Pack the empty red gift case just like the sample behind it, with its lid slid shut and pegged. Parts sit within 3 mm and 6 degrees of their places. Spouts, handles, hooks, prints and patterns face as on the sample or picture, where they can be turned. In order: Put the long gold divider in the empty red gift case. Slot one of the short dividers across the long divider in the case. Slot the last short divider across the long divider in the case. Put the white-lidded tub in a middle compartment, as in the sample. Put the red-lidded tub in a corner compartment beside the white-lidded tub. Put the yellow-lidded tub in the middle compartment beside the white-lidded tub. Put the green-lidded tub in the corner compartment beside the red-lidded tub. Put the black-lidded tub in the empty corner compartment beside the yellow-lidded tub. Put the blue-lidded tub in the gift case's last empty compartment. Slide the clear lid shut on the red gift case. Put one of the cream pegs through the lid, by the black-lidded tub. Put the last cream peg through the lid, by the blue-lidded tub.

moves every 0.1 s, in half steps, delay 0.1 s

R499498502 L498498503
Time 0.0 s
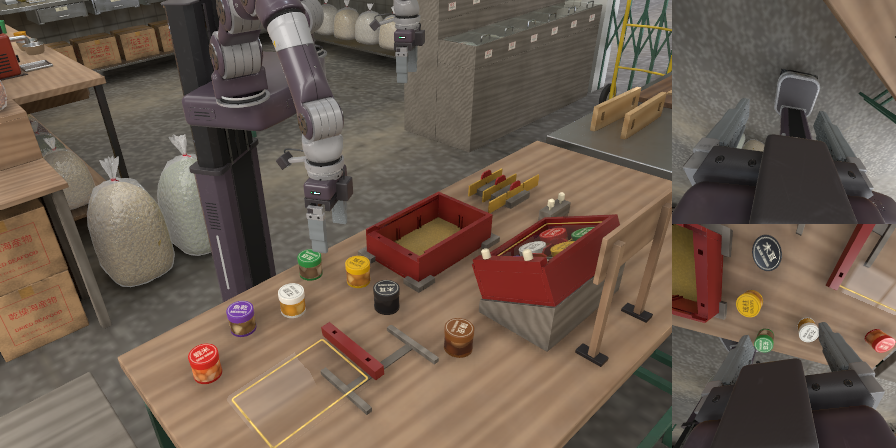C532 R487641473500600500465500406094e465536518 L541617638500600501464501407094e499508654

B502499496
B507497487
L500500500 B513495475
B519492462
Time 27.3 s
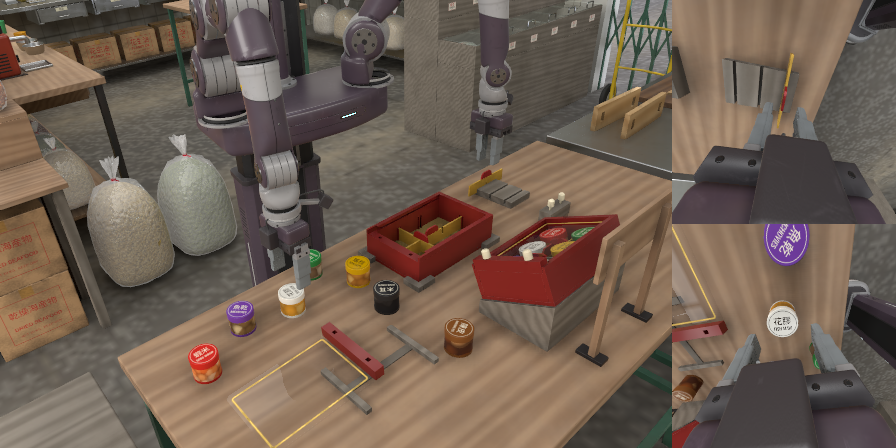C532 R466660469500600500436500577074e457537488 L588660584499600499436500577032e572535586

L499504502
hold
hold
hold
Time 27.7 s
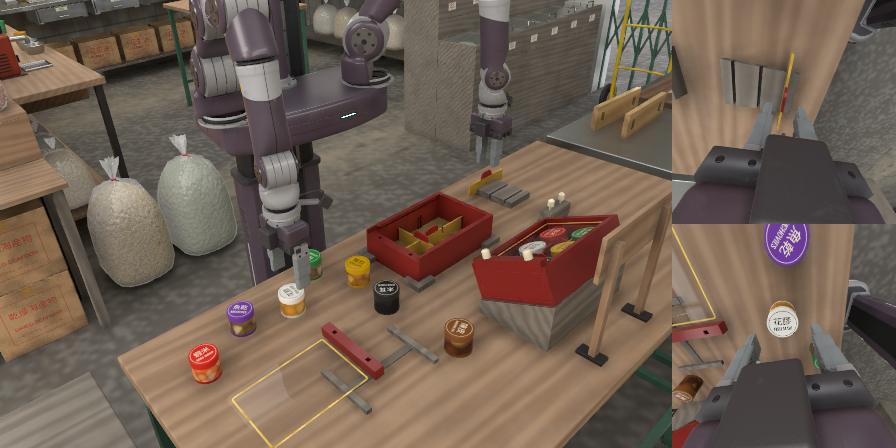C532 R466660469500600500436500577074e457537488 L588661584500600500436500577032e573536586

hold
L497498500
R496498502 L496496499
hold
R497498500 L496498499
hold
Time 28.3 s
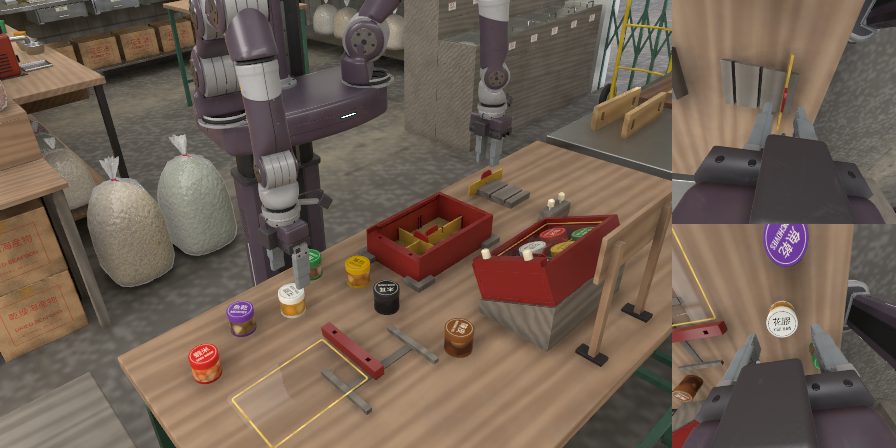C532 R466660469500600500436500577074e457537488 L588661583500600500436500577032e573536586

hold
hold
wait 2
L497510500
L497522500
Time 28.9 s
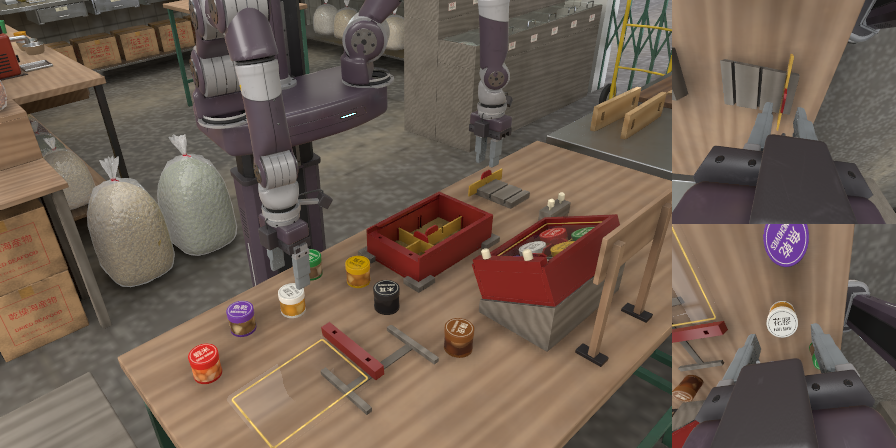C532 R466660469500600500436500577074e457537488 L588661583500600500436500577032e573536586

L497530500
L497532500
L499528502500500500500
L497520500
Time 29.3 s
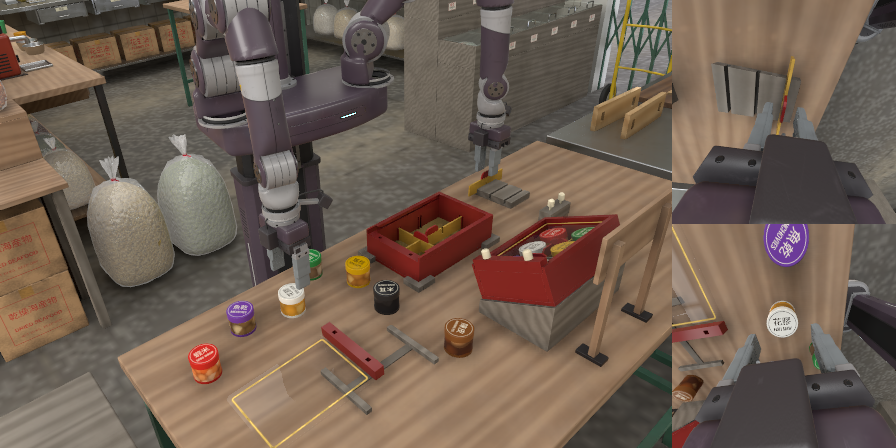C532 R466660469500600500436500577074e457537488 L587668583499600500436500577032e576542585

L497510500
hold
hold
L499498502500500500468
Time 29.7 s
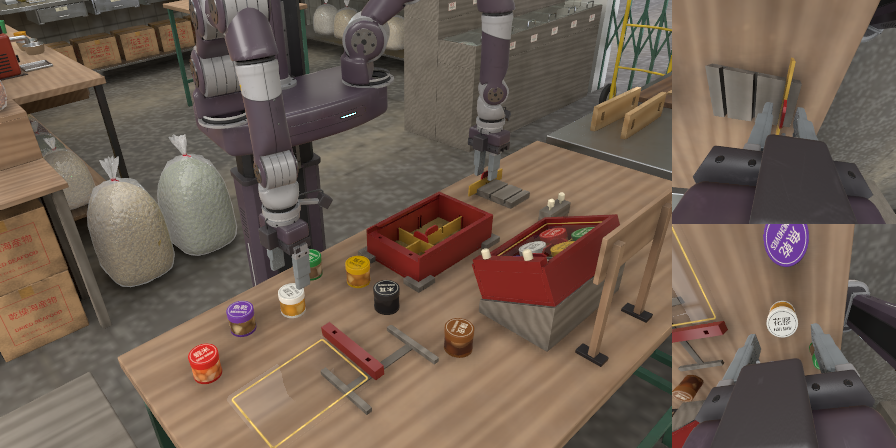C532 R466660469500600500436500577074e457537488 L587670583499600500436500577032e577545585

hold
hold
L497498500
hold
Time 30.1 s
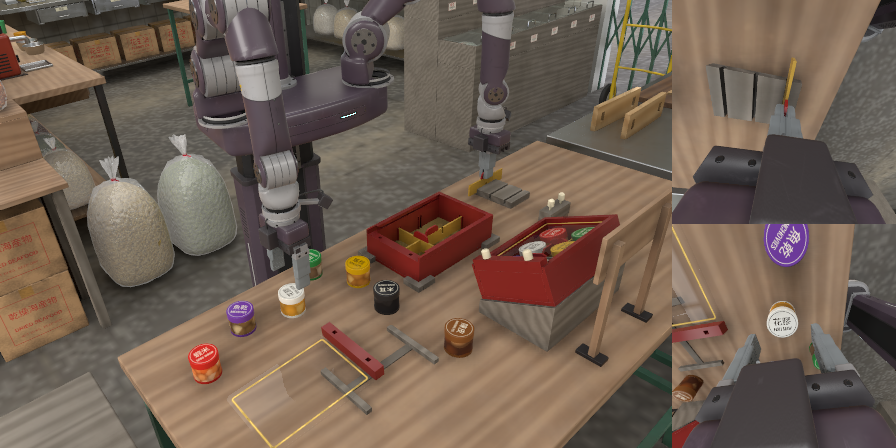C532 R466660468500600500436500577074e457537488 L588670583499600500436500577003e577545585

hold
L497484500
L497466500
L497438500
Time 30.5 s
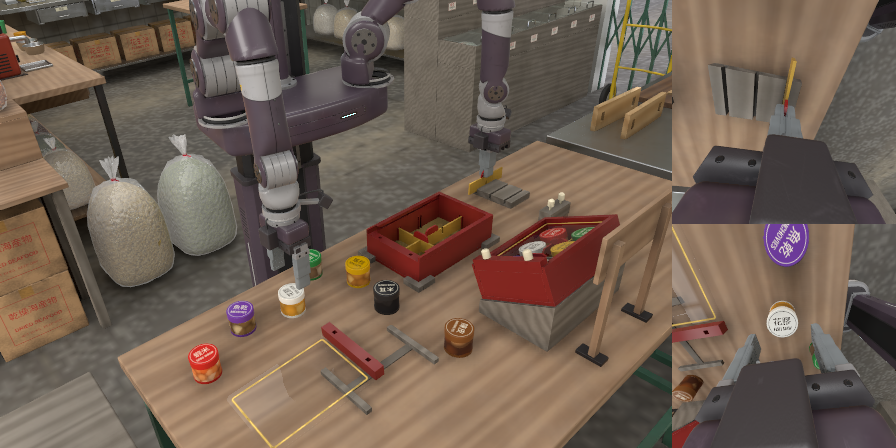C532 R466660469500600500436500577074e457537488 L588668583499600500436500577003e576544585

L497418500
L496410495500498500500
L489416485499490502500
L474444461500472503500
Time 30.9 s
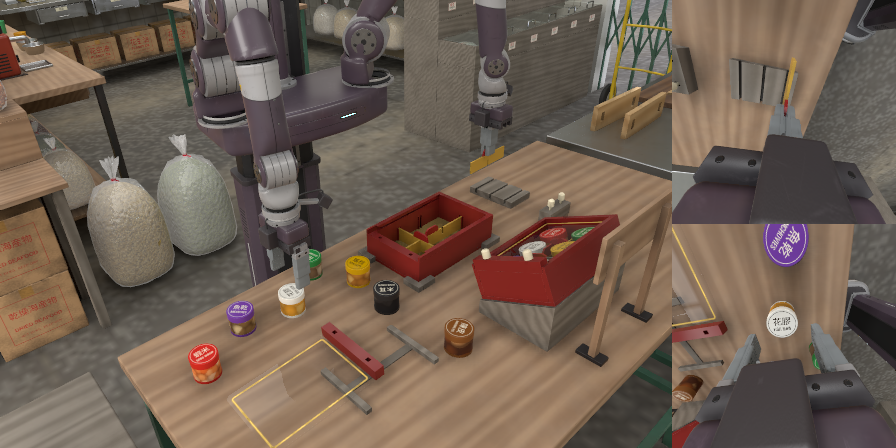C532 R466660469500600500436500577074e457537488 L587651582500600500435500576003e568530586

L459472438502454504500
L447490417503438502500
L437496404503428502500
L432498400503424502500
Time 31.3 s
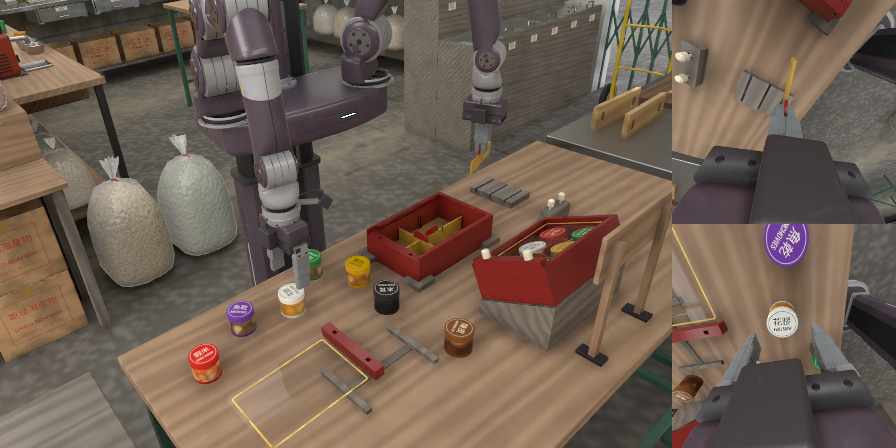C532 R466660468500600500436500577074e457537488 L578646568499600502412498547003e560523577

L430498399503424502500
L430500399504424501500
L433500399503424500500
L433500399503424500500
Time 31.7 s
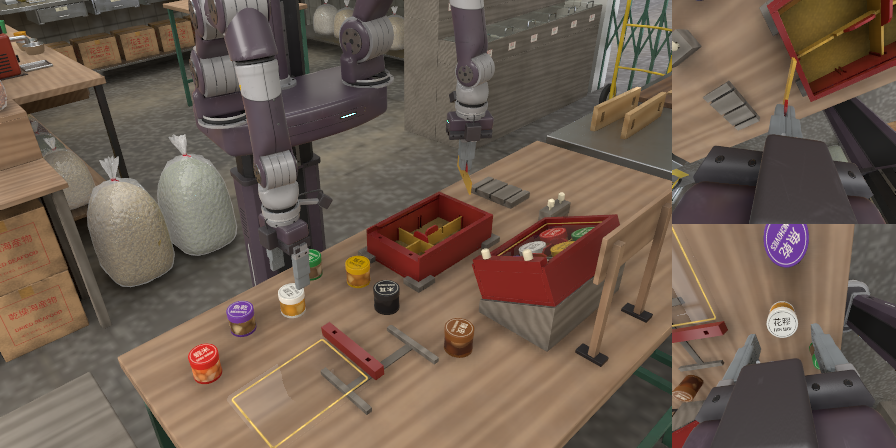C532 R466660468500600500436500577074e457537488 L564646546498600506400498492003e550523561

L435500403504426501500
L443500416503436500500
L454504434502450501500
L471510462500470503500
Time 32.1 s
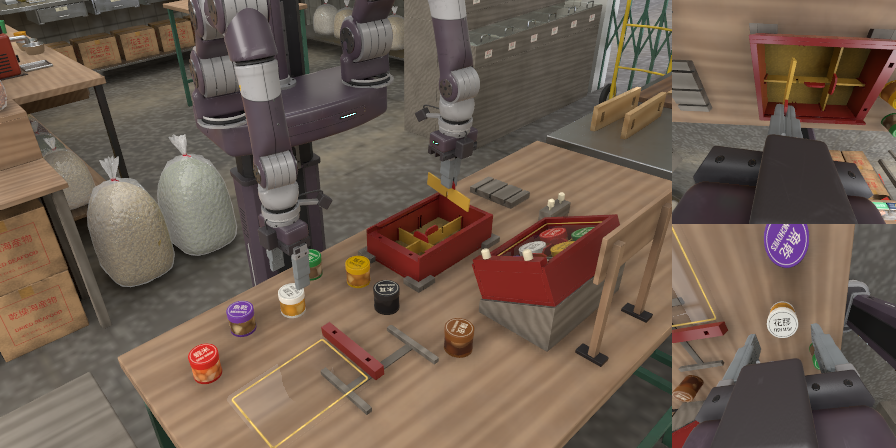C532 R466660468500600500436500577074e457537488 L552646526496600507416501445003e540526548

L487514483499486502500
L495512496
L499508502500498500500
hold
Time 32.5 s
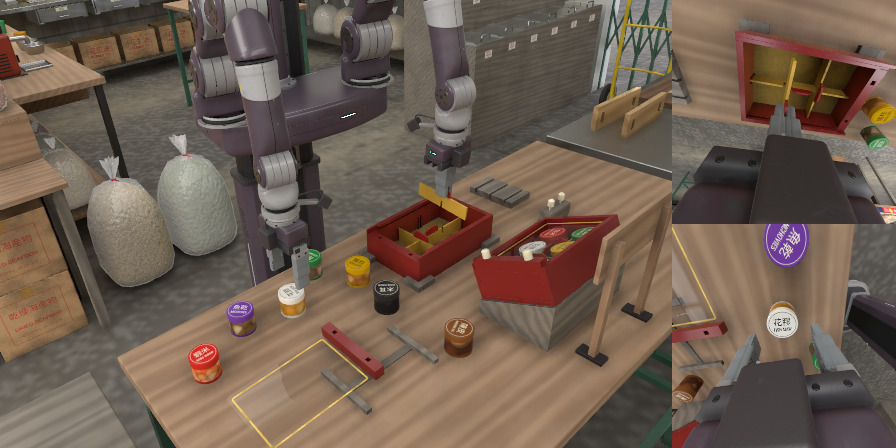C532 R466660468500600500436500577074e457537488 L549649523495600507422500437003e538529544

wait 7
L500498503
hold
hold
hold
L499510502
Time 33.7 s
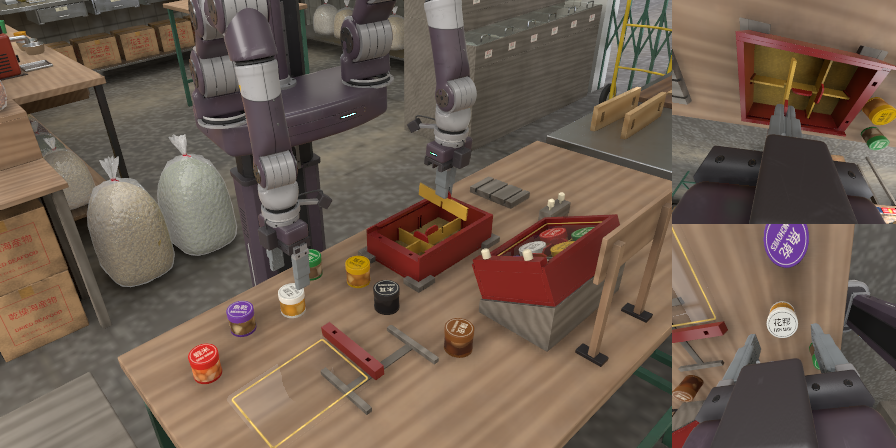C532 R466660468500600500436500577074e457537488 L549649523495600507423500437003e539529544

L500520503498500499500
L500518503
L500512500
L501508498
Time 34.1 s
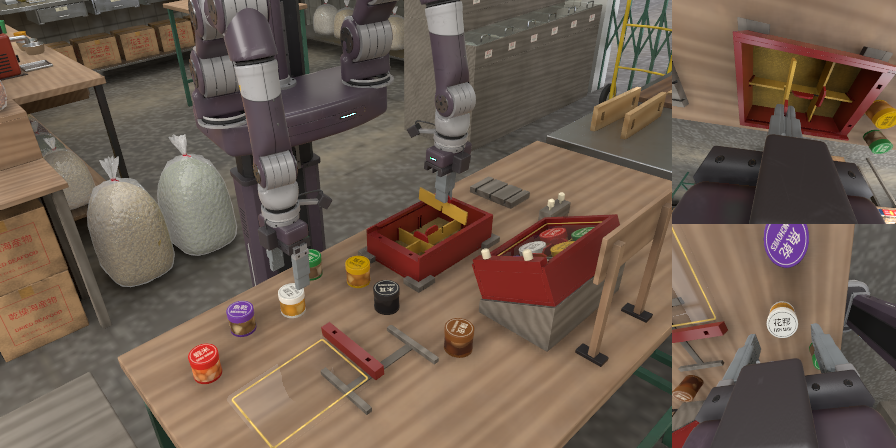C532 R466660468500600500436500577074e457537488 L549652523495600507423500437003e540531542

L504506498
L503506500497500498500
L499508502495500496500
L498514503493500492500
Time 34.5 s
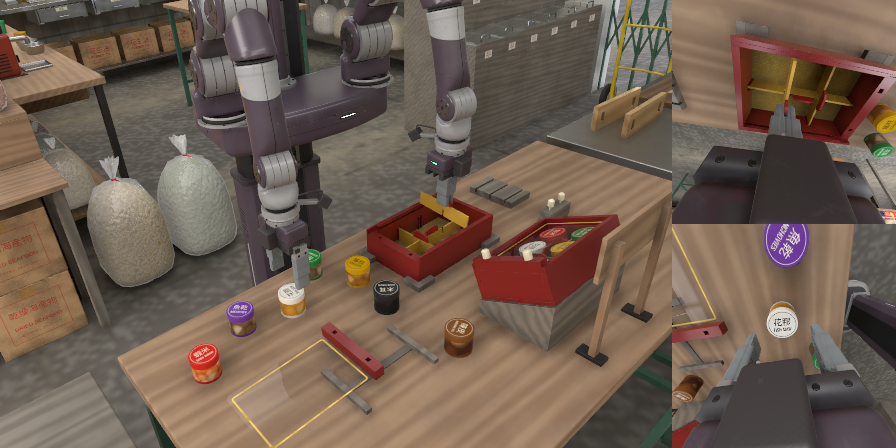C532 R466660468500600500436500577074e457537488 L550654522495600506423500437003e540533541

L499518504493500492500
L499522504494500495500
L498522503495500496500
L499522504
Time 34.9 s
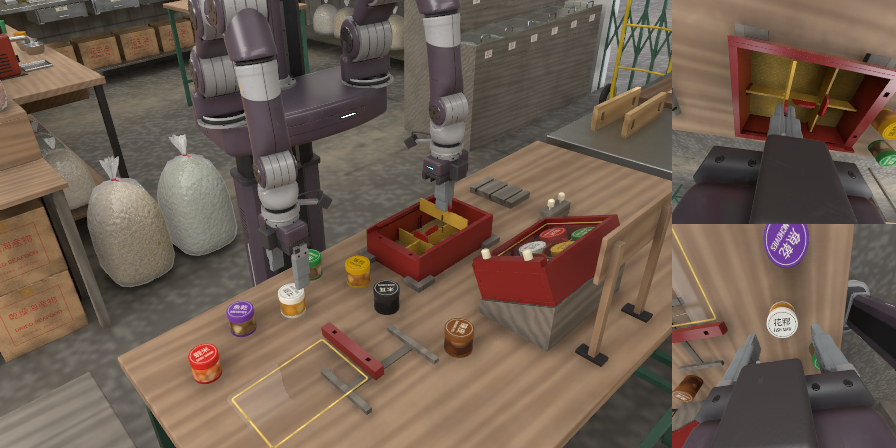C532 R466660468500600500436500577074e457537488 L550658523500600501423501437003e540535540

L500520503
L500520503
L499526502
L500534503
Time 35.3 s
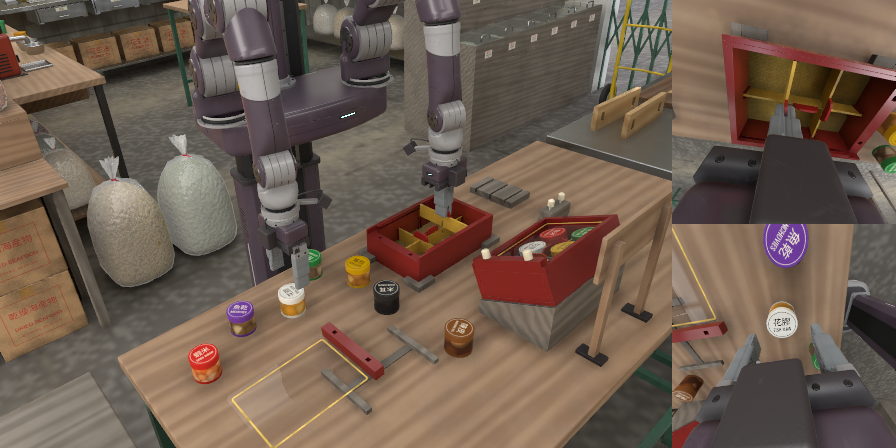C532 R466660469500600500436500577074e457537488 L550661523501600500423501437003e541538539

L500542503
hold
L504502498
hold
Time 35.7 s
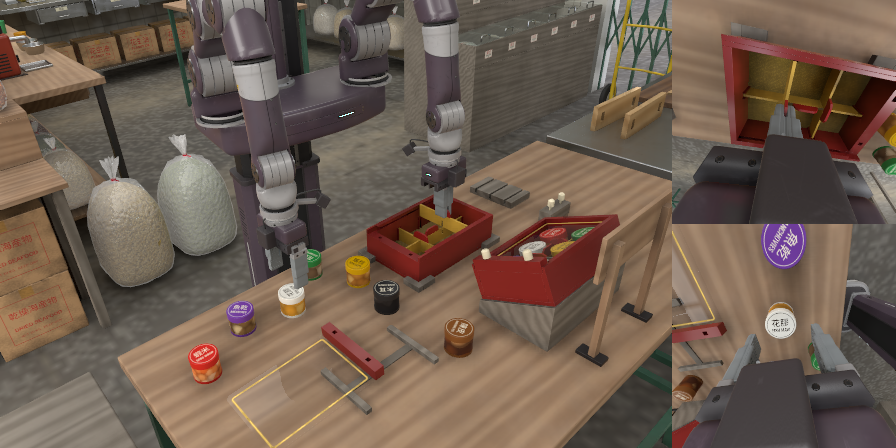C532 R465660469500600500436500577074e457537488 L550662523502600500423501437003e541538539

L504502498500500500500
hold
hold
L503500500
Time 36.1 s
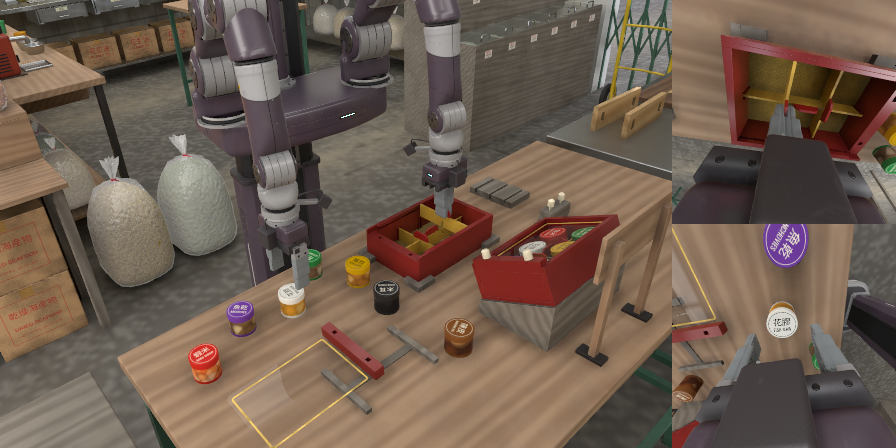C532 R466660469500600500436500577074e457537488 L550662523501600501422501437003e541538539

L502498501
hold
L500496503
L500494500500498500500
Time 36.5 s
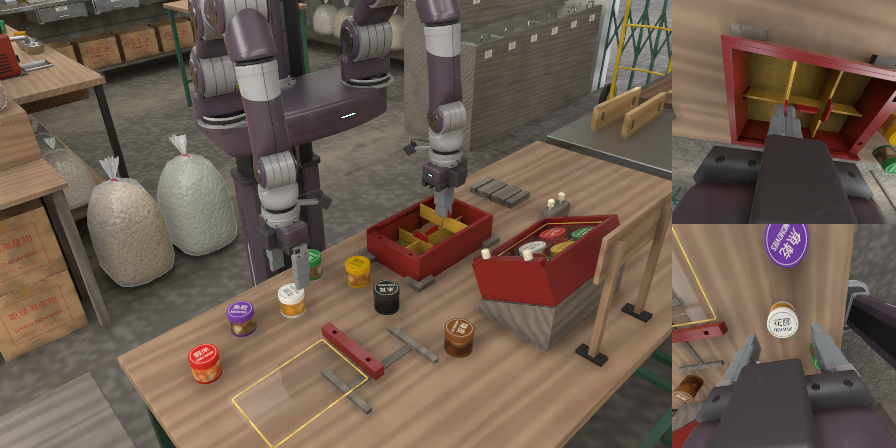C532 R466660468500600500436500577074e457537488 L550662523501600501422501437003e540538539

L500492500
L498494499
L498498499497500500500
L498500499
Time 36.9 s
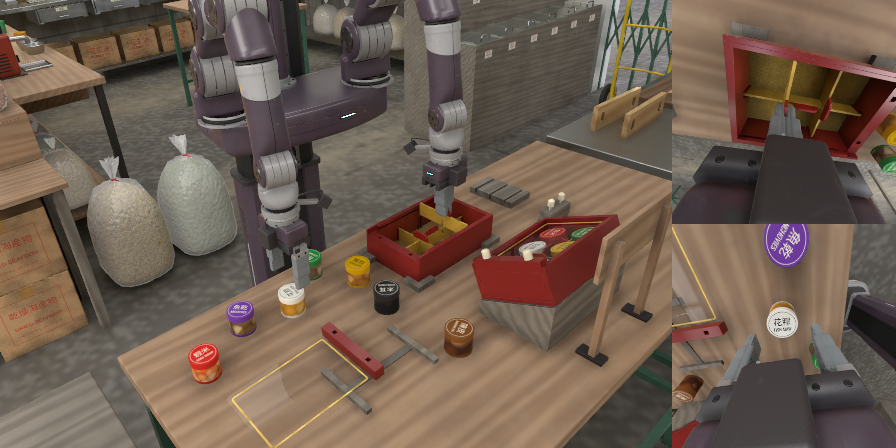C532 R466660468500600500436500577074e457537488 L550661523500600501423501436003e540537539

L499504502
L499510502
L499514502
hold
